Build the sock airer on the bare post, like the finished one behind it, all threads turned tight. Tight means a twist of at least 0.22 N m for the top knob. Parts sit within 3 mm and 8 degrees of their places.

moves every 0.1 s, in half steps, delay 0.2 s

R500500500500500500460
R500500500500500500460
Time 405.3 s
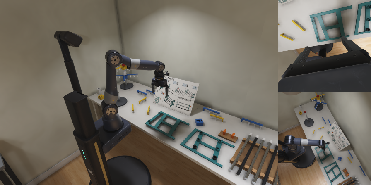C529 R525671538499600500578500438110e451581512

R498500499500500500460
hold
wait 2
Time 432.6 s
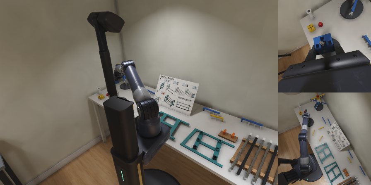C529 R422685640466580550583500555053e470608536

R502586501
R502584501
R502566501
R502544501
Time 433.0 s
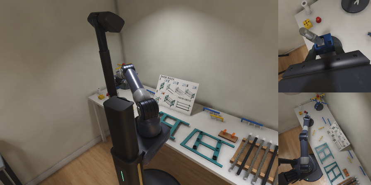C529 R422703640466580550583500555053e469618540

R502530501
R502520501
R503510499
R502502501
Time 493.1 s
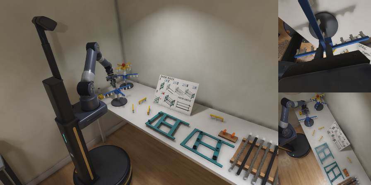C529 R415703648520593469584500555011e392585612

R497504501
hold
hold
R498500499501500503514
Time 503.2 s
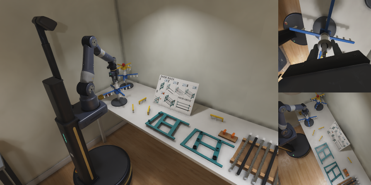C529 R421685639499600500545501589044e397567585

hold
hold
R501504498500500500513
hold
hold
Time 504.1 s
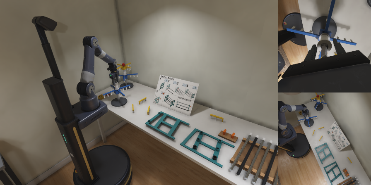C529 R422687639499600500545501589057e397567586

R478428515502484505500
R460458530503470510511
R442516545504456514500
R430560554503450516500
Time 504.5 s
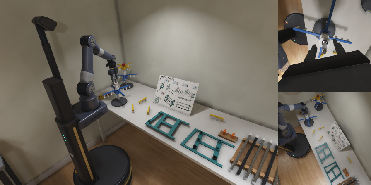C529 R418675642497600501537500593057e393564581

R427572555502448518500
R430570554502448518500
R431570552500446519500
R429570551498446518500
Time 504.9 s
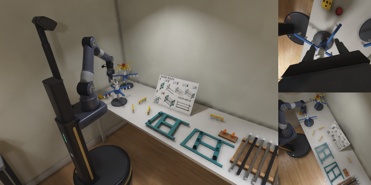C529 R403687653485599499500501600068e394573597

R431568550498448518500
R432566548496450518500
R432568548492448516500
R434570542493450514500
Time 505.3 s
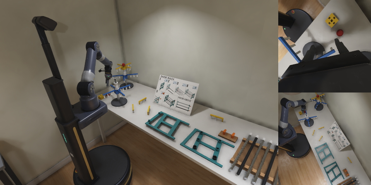C529 R388702665473596488460500592068e391589616

R437574535492454512500
R450568521493466508500
R467556503498482506500
R483534494
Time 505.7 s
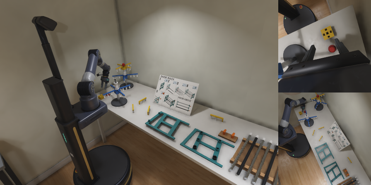C529 R374718674472591471430501571068e385610630

R496514494
R501502498500500500500
hold
hold
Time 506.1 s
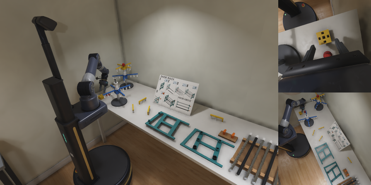C529 R371725674471591469427500568068e384613631

hold
R494518487
R487538478
R483548477
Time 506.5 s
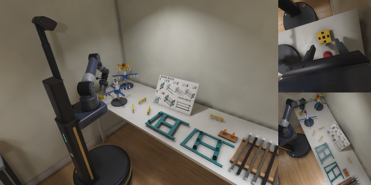C529 R370727673471591469426500568068e383614631

R484548479499500502500
R484546479
R486540485
R493522491
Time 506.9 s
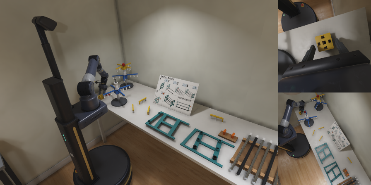C529 R367738669471590468426500568068e382619634

hold
hold
R501498496500502500460
R501498496500500500460
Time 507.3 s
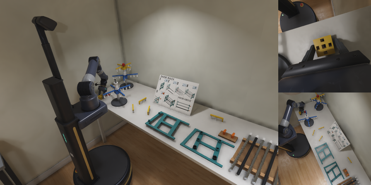C529 R366741668471590468426500568068e381621634

R501498498501500498460
R500498500501500498460
R499498497500500500490
R501498498500500500490
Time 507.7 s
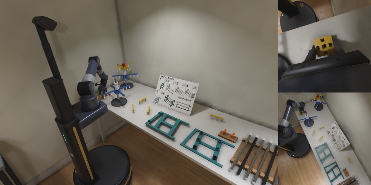C529 R366741668471590468427500568053e381621634

R501498498500500500490
hold
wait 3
R501476498
R501450496
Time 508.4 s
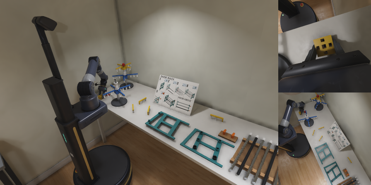C529 R366741668471590468427500568053e381621634

R504422495500502500500
R511404493500506500500
R522396487500512500500
R533402478500518500500
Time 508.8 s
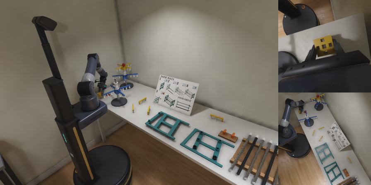C529 R367725668471591469428500570053e382609629

R543406475499522502500
R548410472499524502500
R551412471500526500500
R551414469500528500500
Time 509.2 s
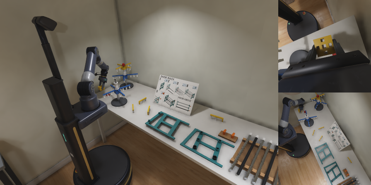C529 R375704663465590475440500580053e388591618

R556414469500528500500
R558416468498530499500
R560420468498530499500
R563424465500532500500
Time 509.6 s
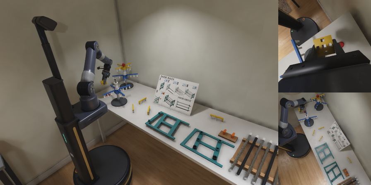C529 R387686656461590483460500592053e393578604

R566426464500534500500
R567432462500534500500
R573434462500538500500
R575440461500538500500
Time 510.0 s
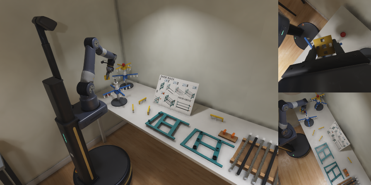C529 R401670649458590494485500599053e397569589

R576452459500538500500
R571466462500536500500
R547498474498524499500
R523522489498512499500
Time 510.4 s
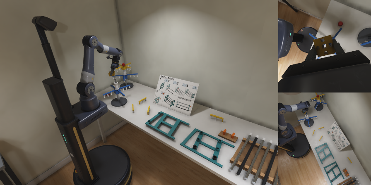C529 R418659640458590507514499599053e400564577

R508522496
hold
hold
hold
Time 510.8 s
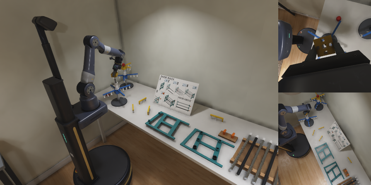C529 R421663639458590508519500598053e402565577

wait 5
R498512499
R496524499
R496528499
R498526499
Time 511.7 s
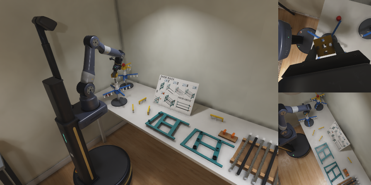C529 R420665639458590508519500598053e402565578

R499524497
R501522498
R501512498
hold
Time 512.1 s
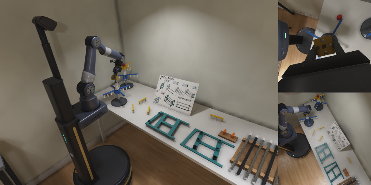C529 R420671639458591508519500598053e404567581

hold
R501512498
R501526498
R501532498
R501532498
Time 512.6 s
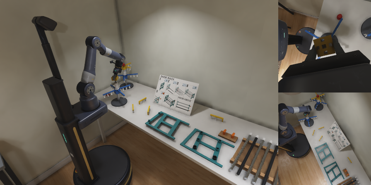C529 R420674639458591508519500598053e405568582

R501526498
R499520497
R499510497
hold
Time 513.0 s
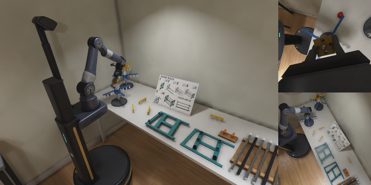C529 R420680639458590508519500598053e407570585

hold
R500500500500500500514
hold
hold
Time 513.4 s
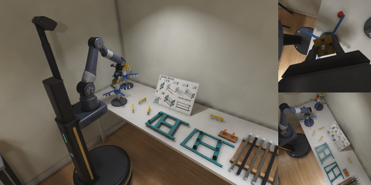C529 R420681639458590508519500598056e407570585

hold
R506488496
R515468495
R531454492501508498500
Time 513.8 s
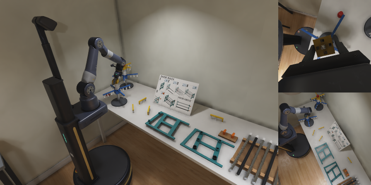C529 R421680639458590508519500598067e407570585

R553446489498522493500
R565468489496538488467
R567512492493556485500
R567546492491566482500
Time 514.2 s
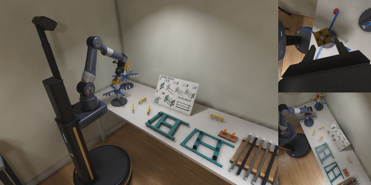C529 R431671637465593513535500594067e407567579

R565554489490568481500
R564554487484568484500
R562554486482570485500
R562554486481570487500
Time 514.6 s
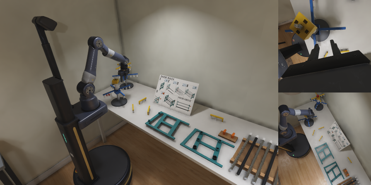C529 R445682635485597517576501565034e410569580

R563552484480570491500
R561552483479570493500
R557552482480570495500
R555552481479568499500
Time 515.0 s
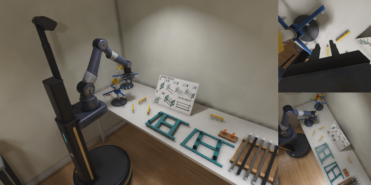C529 R459694632499600506599501517034e418575586

R555552481478570503500
R555552483479570505500
R552552485480568508500
R548554485482566509500
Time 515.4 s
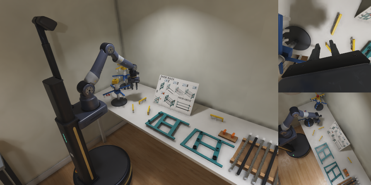C529 R472706628495599490593501464034e430588594

R543560486486560510500
R533560491490546509500
R517552495494524504500
R503534497497508501500
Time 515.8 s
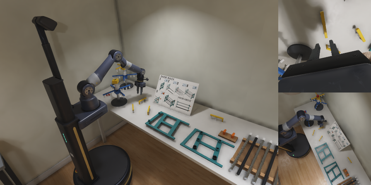C529 R481719626481597483569501428034e442605597

R499514497
hold
R500498500
hold
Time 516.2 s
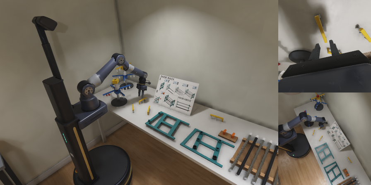C529 R482724625480596483566500425034e444609598

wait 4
R498498499
hold
hold
hold
R499516497
R501534496
R501544496
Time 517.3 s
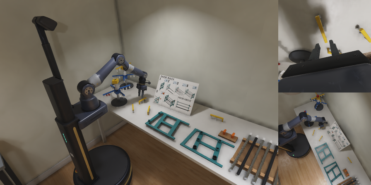C529 R482725626480597483566500425034e444610598

R499546497
R499542497
R500532500
R500518500
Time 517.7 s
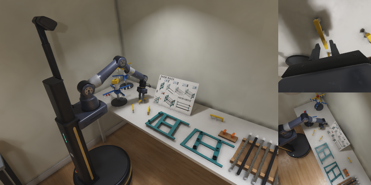C529 R482735625480596483566500425034e447617600

hold
hold
R499498497500500500466
hold
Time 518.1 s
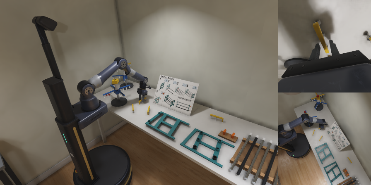C529 R482737625480597483566500425034e447619600

hold
hold
hold
hold
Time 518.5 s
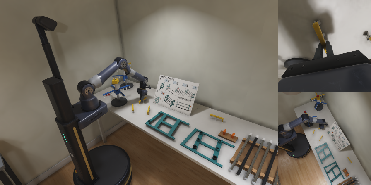C529 R482737625480596483566500425011e447619600

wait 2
R498474499
R498446499
R489418500500504500500
R478400501500510500500
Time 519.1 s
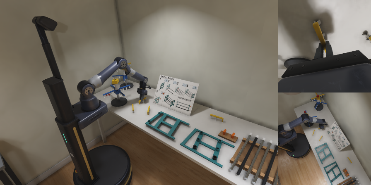C529 R482734625480597483566500425011e446615599

R462398506500520500500
R445402510500530500500
R434410513500534500500
R429412515501538503500
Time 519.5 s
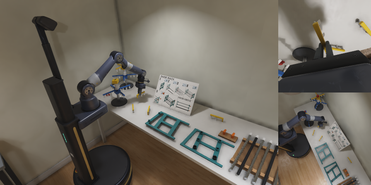C529 R476713626479597485557500418011e437598595

R427414514501538503500
R427412514500538500500
R430412513500538500500
R430414513501538503500
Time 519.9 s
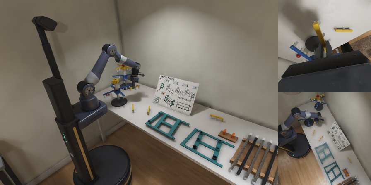C529 R460694630476597492532500405011e424581590

R430414513501536503500
R430412513500538500500
R431414514500538500500
R436424513501534503500
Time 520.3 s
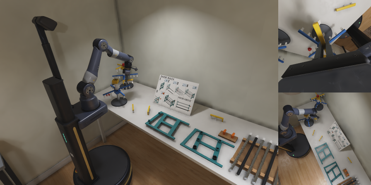C529 R445675634475597499504500400011e410569581

R455466507501524503500
R475504504500514500500
R491514501500506500500
hold
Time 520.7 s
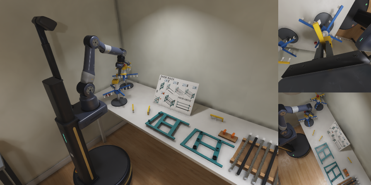C529 R433664636475597505481500402011e402564576

hold
hold
R500498500
hold
hold
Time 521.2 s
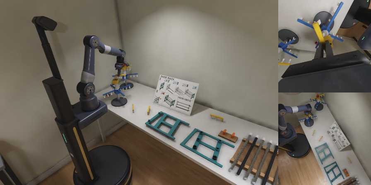C529 R432665637475597506480501402011e402564576

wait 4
R501508498
R501516498497500501500
R501518498
R501518498
R501522498
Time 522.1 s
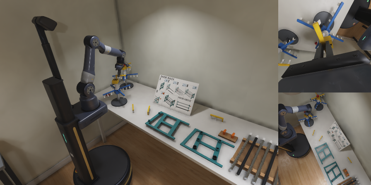C529 R433667637474597504480499402011e403565578

R499526497
R499530497
R501528498
R500518500
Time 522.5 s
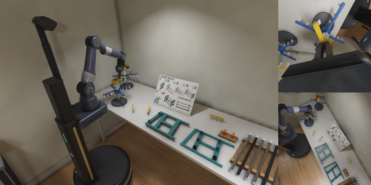C529 R433673636475597504480499402011e405567580

hold
hold
hold
R501498498502500501514
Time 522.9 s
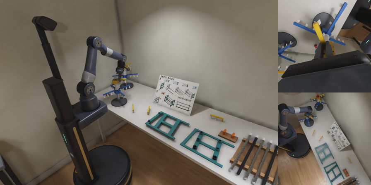C529 R433676637475597504480499402011e406568581

hold
hold
hold
R503484497
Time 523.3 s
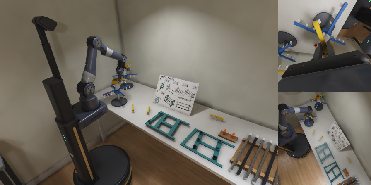C529 R433676637474596505480500402025e406568581

R510460495
R515442495500500500509
R517438495
R510454495
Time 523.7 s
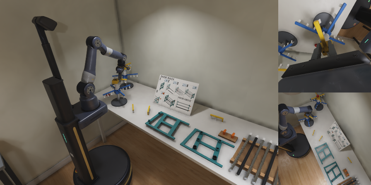C529 R434670636474597505480500402026e404566578

R505478498
hold
hold
hold
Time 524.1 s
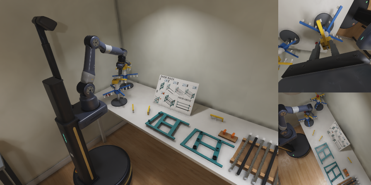C529 R436662636474597505480500402034e403565576

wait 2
B500499500
B500494500
B500486500
B501478500
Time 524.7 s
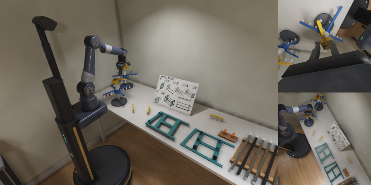C529 R436663636474597505480500402034e404565576

R502500494500500500500 B501471500
R501500498 B501465500
R501498498 B502458500
B502453500
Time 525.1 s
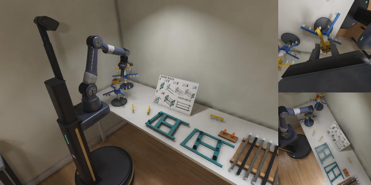C529 R445663629474597505480500402034e414565569

B502448500
B502442500
B502439499
B502436499
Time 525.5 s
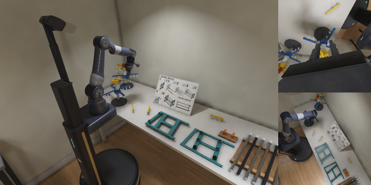C529 R463663617475597505480500402034e433565555

B502433500
B503430500
B503429500
B503430500
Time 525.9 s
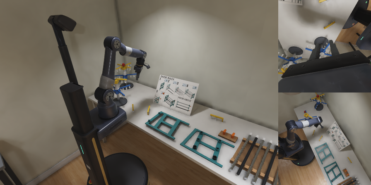C529 R486663600474597505480500402034e457565538

B502431500
B502431499
B502433499
B503437500
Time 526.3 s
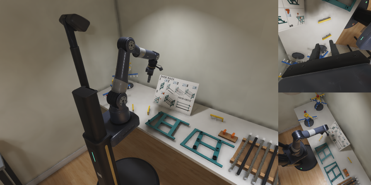C529 R512663581474597505480500402034e482565519

B503439500
B502445500
B501449500
B501455500
